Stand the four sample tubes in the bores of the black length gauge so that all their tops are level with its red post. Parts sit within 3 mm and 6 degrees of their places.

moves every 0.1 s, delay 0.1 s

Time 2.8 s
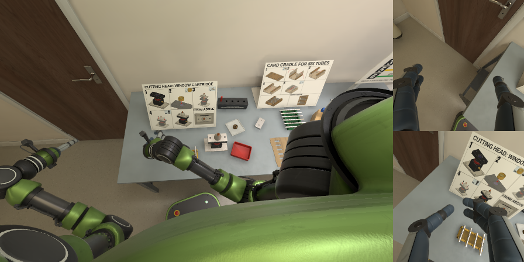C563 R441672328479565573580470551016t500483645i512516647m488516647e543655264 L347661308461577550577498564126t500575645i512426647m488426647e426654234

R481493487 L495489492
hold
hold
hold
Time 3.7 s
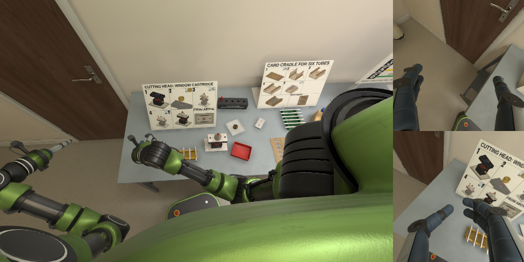C563 R436670324478565572580470551017t500483645i512516647m488516647e540655265 L345659306460577550577498564126t500575645i512426647m488426647e424654234

L503498498
R503499499
hold
R502499499
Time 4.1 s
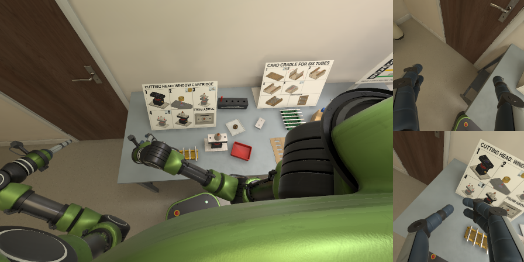C563 R436670324478565572580470551017t500483645i512516647m488516647e540655265 L346658306460577550577498564126t500575645i512426647m488426647e425654234

hold
hold
B499499499
B495492494
B487481485
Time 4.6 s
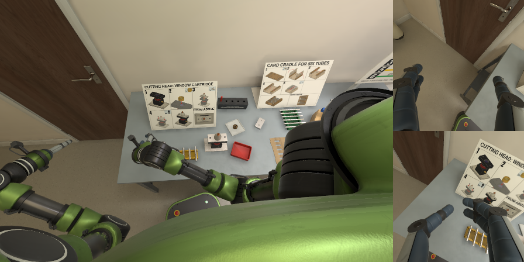C563 R437670324478566572580470551017t500482645i512516647m488516647e540655265 L346659306461577550577498564126t500575645i512426647m488426647e425654234

B477468475
B470459467
B466453463
B465452462
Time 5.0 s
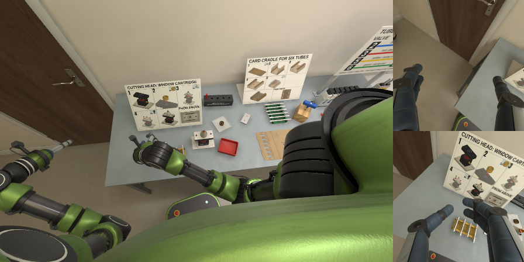C563 R448670324479566573581470550017t500482645i512516647m488516647e549655263 L357658306461577550578498562126t500575645i512426647m488426647e433654233

B467455464
B473463470
B481474479
B490487489
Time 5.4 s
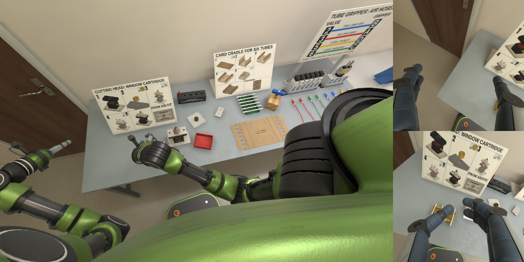C564 R443673316478565573581471551017t500482645i512516647m488516647e542659256 L352661298460577550578499563126t500575645i512426647m488426647e427658226

hold
hold
hold
hold
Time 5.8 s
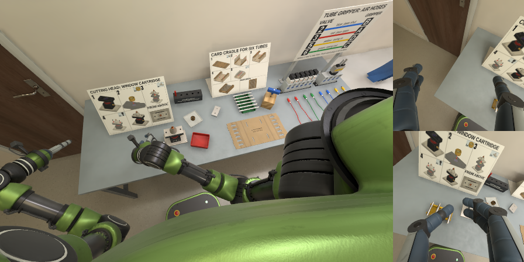C563 R440667326478565572580470552017t500482645i512516647m488516647e544652266 L349656307460577550577498564126t500575645i512426647m488426647e428651236

hold
hold
hold
hold
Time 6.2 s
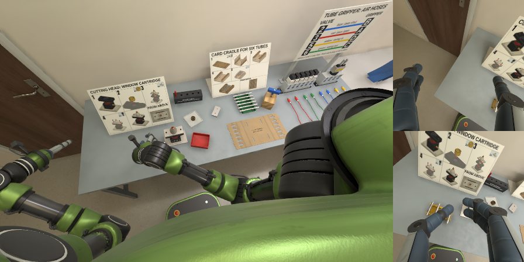C563 R441667325478565572580470552017t500482645i512516647m488516647e544652266 L351655306460577550577499564126t500575645i512426647m488426647e429651235

hold
R500501500 L500501500
R502503499e500504500 L502503499e500504500
R503508499e500509500 L503507499e500509500
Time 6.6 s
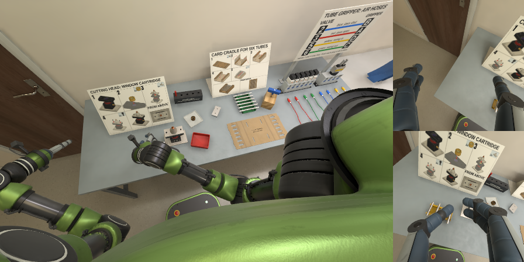C563 R441667325478566572580470552017t500482645i512516647m488516647e544652266 L350656306460577550577498564126t500575645i512426647m488426647e429651235

R503515499e500517500 L503514499e500517500
R502522499e500522500 L502521499e500522500
R501529499e500526500 L501528499e501526500
R500532499e501527500 L500532499e502527499
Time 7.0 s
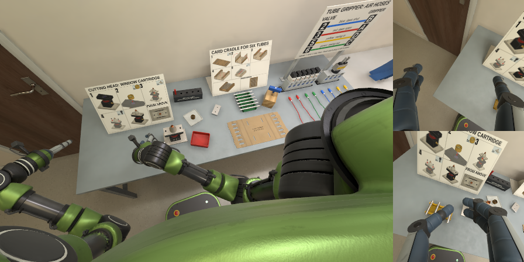C563 R441672324478565572580470551017t500482645i512516647m488516647e545657265 L351660305460577550577498564126t500575645i512426647m488426647e430656234

R501531499e501527500 L501531499e502527499
R501528499e500527500 L501528499e501527500
R502526499e500527500 L502526499e500527500
R502526499e500527500 L502526499e500527500
